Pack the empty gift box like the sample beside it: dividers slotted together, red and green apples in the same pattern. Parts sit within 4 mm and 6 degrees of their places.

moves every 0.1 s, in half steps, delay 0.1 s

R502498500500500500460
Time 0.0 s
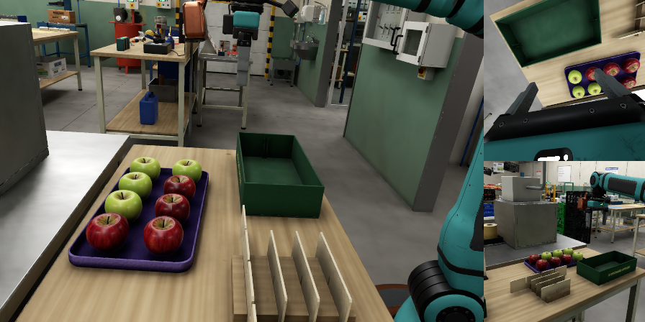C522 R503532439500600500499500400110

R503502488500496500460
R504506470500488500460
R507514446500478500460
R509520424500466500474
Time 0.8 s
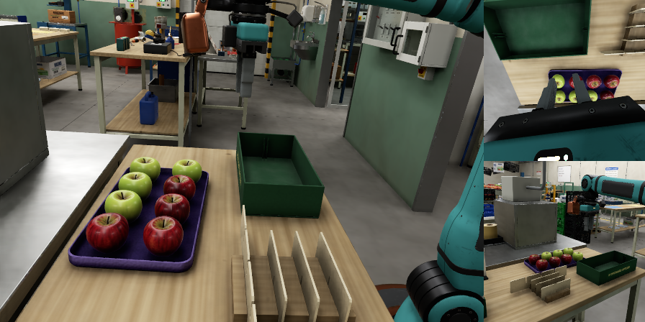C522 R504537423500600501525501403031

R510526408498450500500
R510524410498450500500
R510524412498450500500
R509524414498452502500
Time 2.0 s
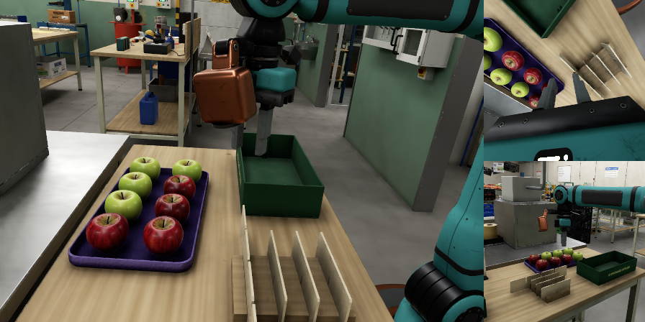C522 R507550381500600500588500453031

R510532412500452500500
R510534412498452500500
R509536416498454500500
R509538418498456500500
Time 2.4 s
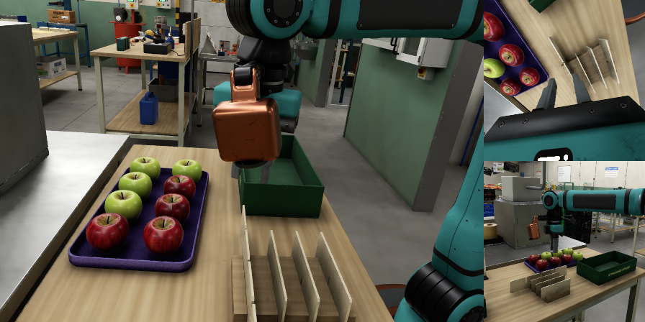C522 R508556367500600500598500478031

R509546424498460500500
R508552430498466500500
R507554446500474500500
R506548464
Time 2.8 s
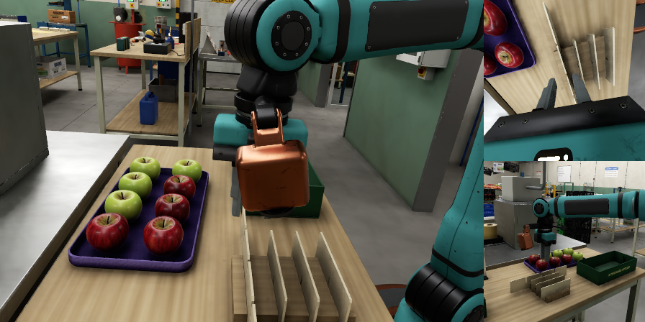C522 R509563355500600500600500500031

R503534480
R503518492498498500500
hold
hold
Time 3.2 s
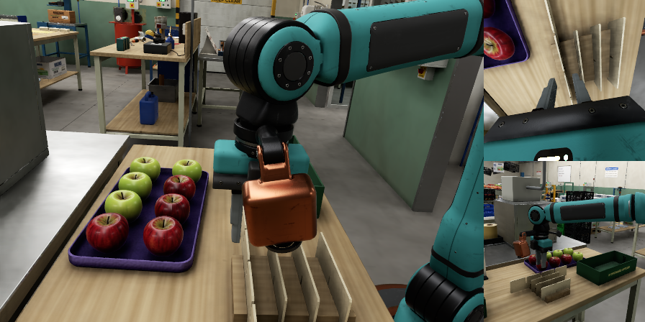C522 R510569351500600500600500505031

R502498502
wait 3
R504496502
hold
hold
R502496502
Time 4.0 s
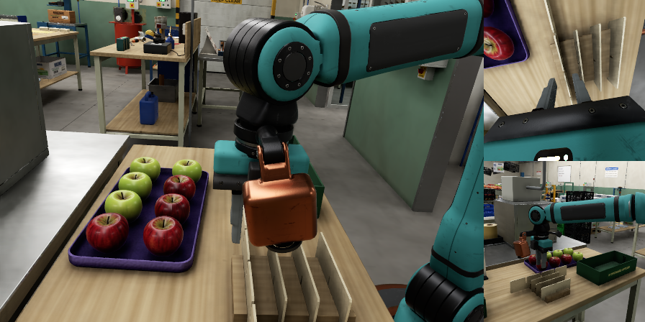C522 R510569351500600500600500505031

R502496502
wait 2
R502516504
R502534504
R502552504
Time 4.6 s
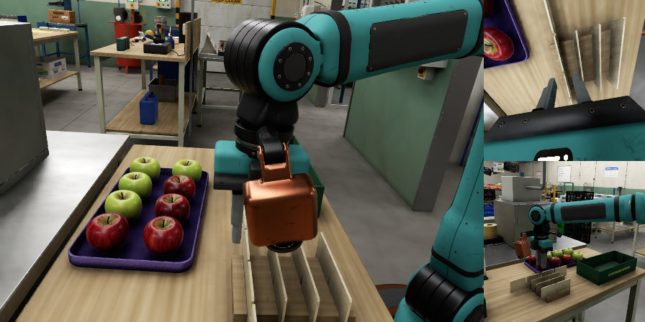C522 R510570351500600500600500505031

R500558502
R502554502
R502544502
R502528502
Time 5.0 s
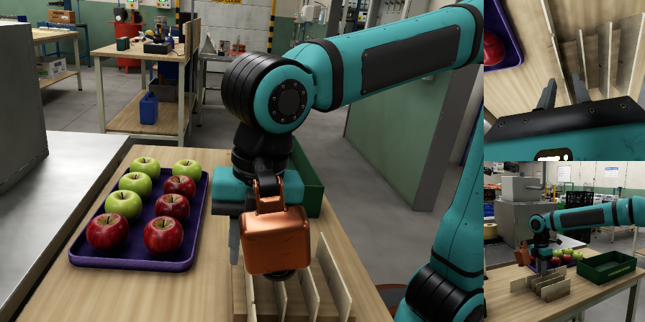C522 R510579351500600500600500505031

hold
hold
R502498502500500500468
hold
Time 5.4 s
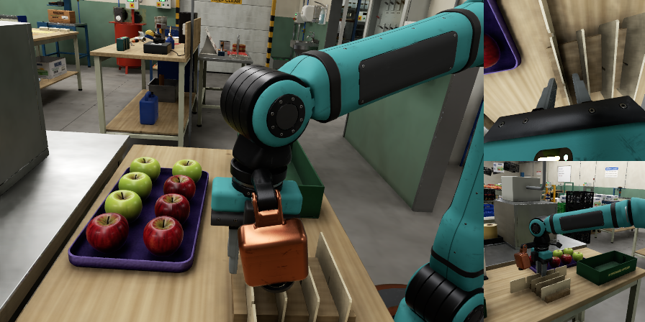C522 R510582351500600500600500505031

hold
hold
R502494502
R502476502
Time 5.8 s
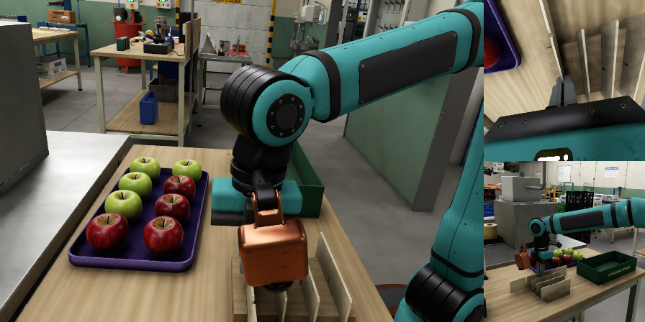C522 R510582351500600500600500505002

R502450502
R502418502
R504396504
R507390522
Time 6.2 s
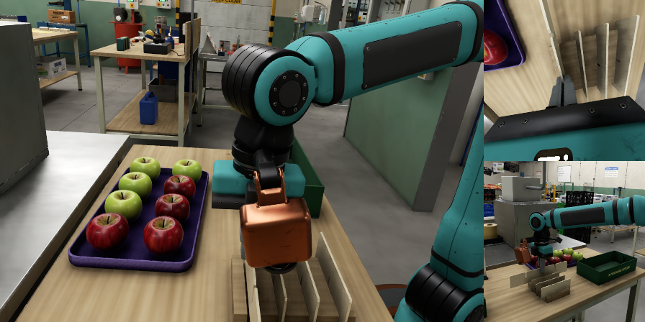C522 R510574351500600500600500505002

R509398547
R515422583
R521448616
R525472636
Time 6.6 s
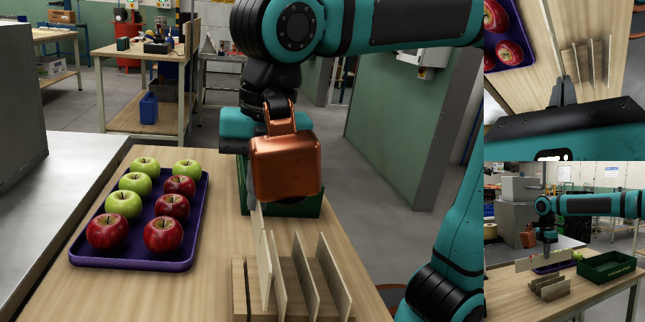C522 R511559359500600499600500505002

R525488646
R527496650
R526498652
R526500652
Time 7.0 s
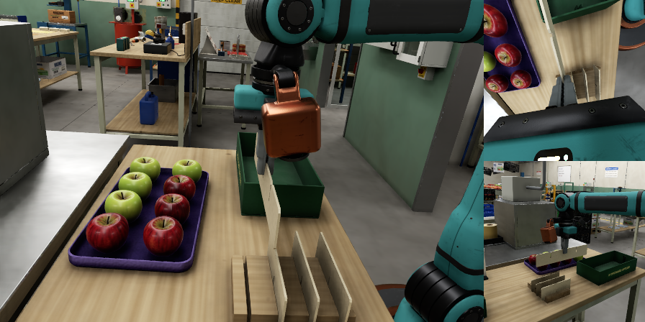C522 R515557382500600499600500505002

R526500652
R526500652
R528498652
R526498652
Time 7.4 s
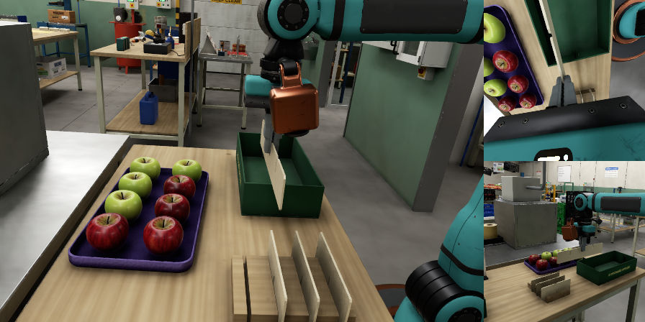C522 R519557406500600499600500505002

R527500650
R525502640
R522504626
R519508605
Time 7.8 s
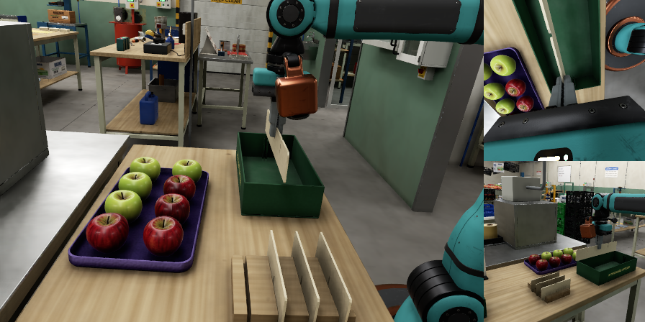C522 R523557429500600499600500505002

R517514587
R512522563
R509526543502498500500
R504522524
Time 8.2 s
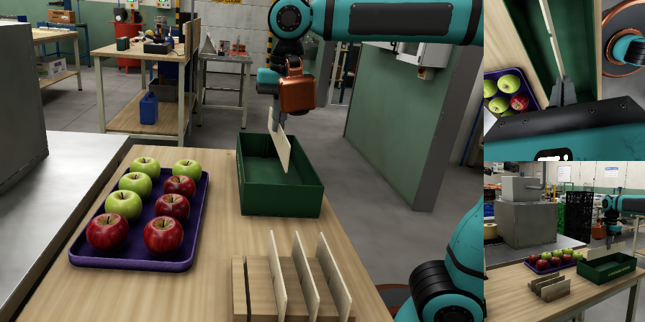C522 R526560443500600499600500505002

hold
hold
hold
hold
hold
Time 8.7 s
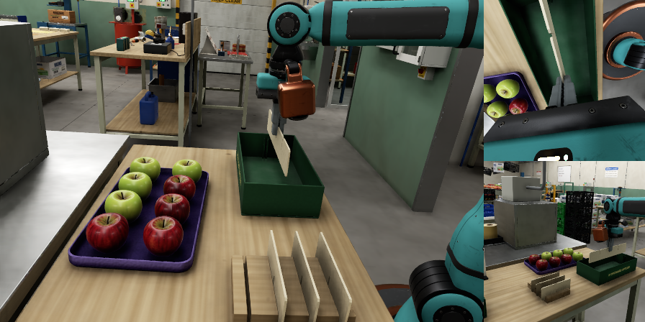C522 R526562445500600500600500506002

hold
R502498498
R502498496
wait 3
R502512502
R502526504
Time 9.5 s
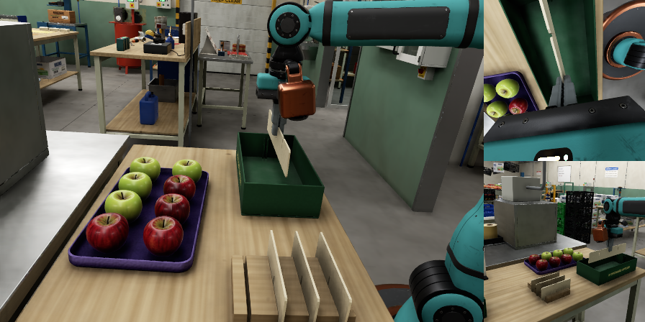C522 R526562444500600500600500506002

R502536504
R502540502
R502544502
R502550500
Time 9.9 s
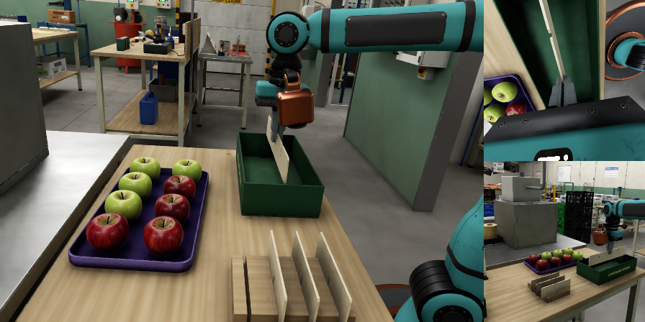C522 R526567445500600500600500506002

R502560500
R502564500
R502562500
R502552500
